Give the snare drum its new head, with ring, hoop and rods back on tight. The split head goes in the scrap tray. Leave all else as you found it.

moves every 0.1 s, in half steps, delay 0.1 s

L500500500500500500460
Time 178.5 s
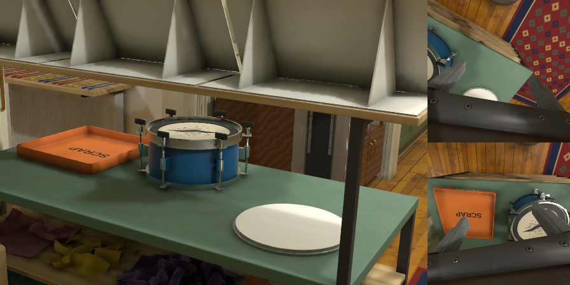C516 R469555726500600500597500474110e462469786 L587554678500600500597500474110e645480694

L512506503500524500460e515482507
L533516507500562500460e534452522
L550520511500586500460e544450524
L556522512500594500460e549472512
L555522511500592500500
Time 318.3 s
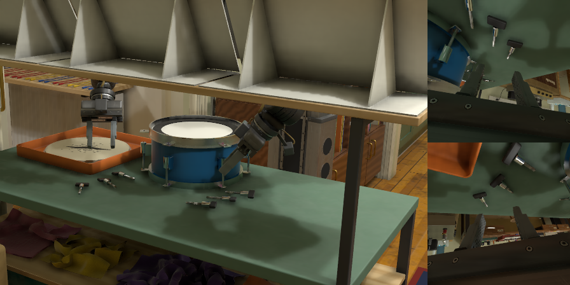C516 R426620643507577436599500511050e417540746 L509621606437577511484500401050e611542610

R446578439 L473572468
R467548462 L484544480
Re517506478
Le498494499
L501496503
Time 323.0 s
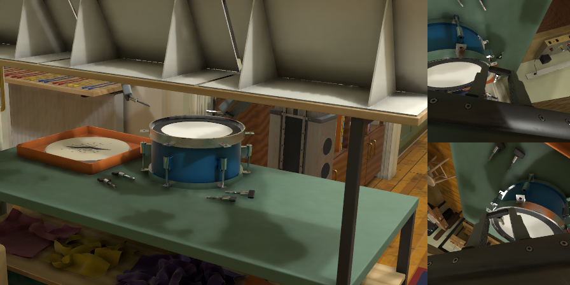C516 R446586664533582453493552585035e415503755 L511585617433574510439453437035e618521609

R536496544477426521500e493502522 L505498525453550510500
R536500547474424519500 L506500528452552512500
R536498547471426519500e494502520 L505498529451552514500
R537500545469426518500e491510521 L506500528449550513500
R537500543469428516500 L507500526450550511500
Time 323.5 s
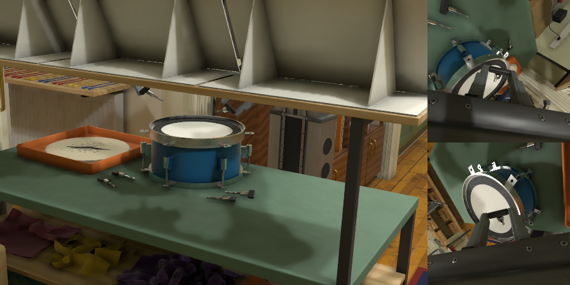C516 R456585677546580462433560545035e414502761 L512584624431571510428430497035e621521610

R531502537465428513500 L508498524450550511500
R526506533462428511500e495510511 L507498526449550513500
R524508530460430510500e494518510 L507500526449550513500
R522510528459430509500e494516506 L505500525447550511500
R520510527457432508500e496512502 L502502523447548511500
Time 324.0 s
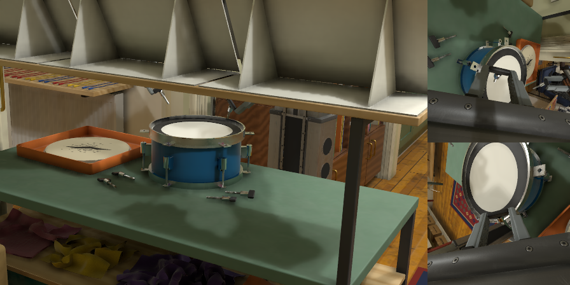C516 R464586687559575471420553472035e412505765 L514584631428568510450438560035e624522610

R519510526455434507500e494522506 L497508515447548511500
R522510526452434505500e494524506 L493514507447548511500
R522508526451436502500 L486518500447546511500
R520510527450436501500 L482524498446546510500
R518508524452442500500e492524505 L483522496450544511500e487512499
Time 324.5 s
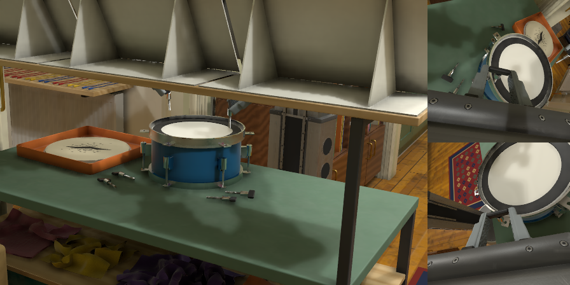C516 R470588694570568481455522414035e411510765 L513587634425566510491476597035e623525610

R512504515469464499500 L491514496469528508500
R503502507488488500500
hold
L502498501
L500498500498500499500
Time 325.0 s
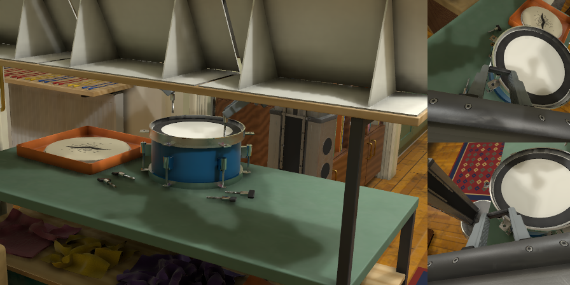C516 R472590697575564485481500402035e410513766 L510590634424564510513500599035e621527610

hold
hold
hold
hold
R500510500 L504510500
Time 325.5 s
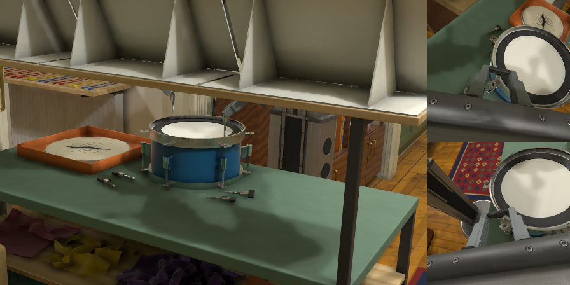C516 R472590697575564485481500402035e410513766 L510590634424564510513500599035e621526610

R497522501 L507522500497500501500
R500522500 L506522499
R500516500 L503516499
R500516500 L502516501
R500516500 L500516500
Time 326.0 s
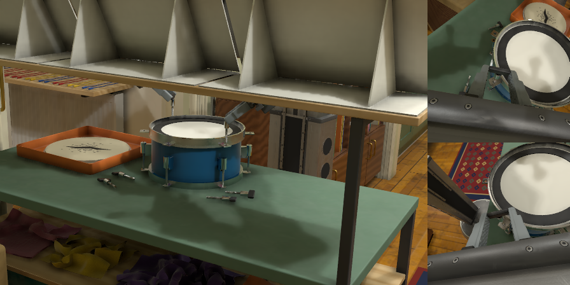C516 R472594697575564485481500402035e410515765 L512594634424564509513501599035e622529610

hold
L500504500
hold
hold
hold
hold
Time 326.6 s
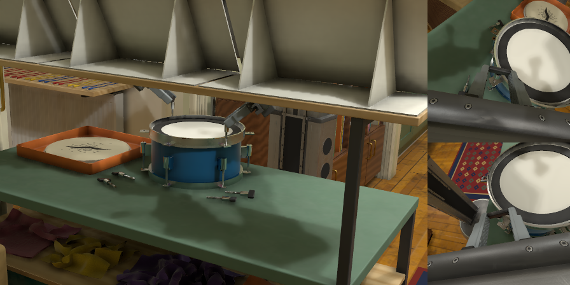C516 R472596697575564485480500402035e410517764 L511596633424564509513501599035e621531610

L500498500
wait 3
R500526500500504500500 L498524499500496500500
R500548500500508500500 L495548497500494500500
R502544501 L495544497
R500528500500504500500 L497526498
